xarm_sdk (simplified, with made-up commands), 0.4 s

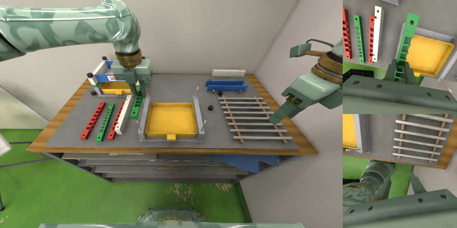R 374 -300 218, 0 0 -100, 35 -94 0, 50. L 514 117 176, 0 0 -100, -1 -100 0, 21. Base. Head 0 50. Camera 183 0 456, 64 0 -77, 0 -100 0
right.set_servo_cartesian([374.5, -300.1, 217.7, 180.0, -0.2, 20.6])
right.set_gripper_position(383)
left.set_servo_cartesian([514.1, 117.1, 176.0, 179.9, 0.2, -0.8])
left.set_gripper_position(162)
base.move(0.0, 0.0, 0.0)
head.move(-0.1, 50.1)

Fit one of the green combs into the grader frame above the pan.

right.set_servo_cartesian([374.4, -300.3, 217.6, 180.0, -0.2, 20.6])
left.set_servo_cartesian([513.9, 116.7, 154.8, 180.4, -0.2, -0.8])
left.set_gripper_position(93)
base.move(0.0, 0.1, 0.0)
